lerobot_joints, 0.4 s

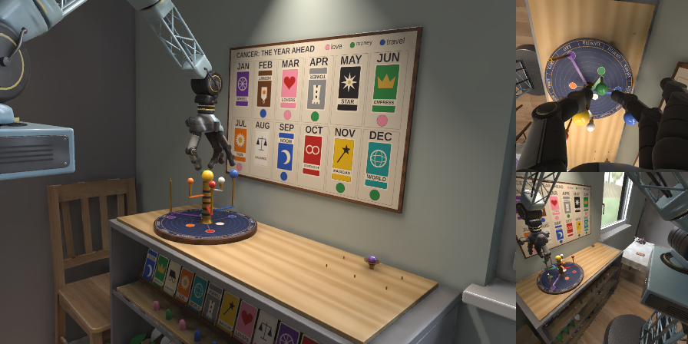R joints -24 48 -18 89 19 46 5, 792 159 1099, 1 0 -100, 99 -11 1, 31, tips 0 -28 175, 30 105 171, 0 26 177, -30 104 171. Torso joints 716. Camera -181 -782 1301, 80 58 -16, 59 -80 5
{"j1.pos": -24.2, "j2.pos": 47.6, "j3.pos": -18.0, "j4.pos": 88.7, "j5.pos": 18.7, "j6.pos": 46.3, "j7.pos": 5.1, "grip.pos": 20, "thumb_x.pos": 0.0, "thumb_y.pos": -28.2, "thumb_z.pos": 175.2, "index_x.pos": 30.3, "index_y.pos": 104.9, "index_z.pos": 170.9, "middle_x.pos": 0.0, "middle_y.pos": 26.2, "middle_z.pos": 177.3, "ring_x.pos": -30.3, "ring_y.pos": 104.5, "ring_z.pos": 171.2, "t1.pos": 716.2}

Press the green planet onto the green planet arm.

{"j1.pos": -24.3, "j2.pos": 47.4, "j3.pos": -18.1, "j4.pos": 88.6, "j5.pos": 18.6, "j6.pos": 46.7, "j7.pos": 5.3, "grip.pos": 22, "thumb_x.pos": 0.0, "thumb_y.pos": -29.1, "thumb_z.pos": 176.2, "index_x.pos": 30.3, "index_y.pos": 123.1, "index_z.pos": 158.0, "middle_x.pos": 0.0, "middle_y.pos": 27.1, "middle_z.pos": 178.2, "ring_x.pos": -30.3, "ring_y.pos": 124.1, "ring_z.pos": 157.9, "t1.pos": 716.2}
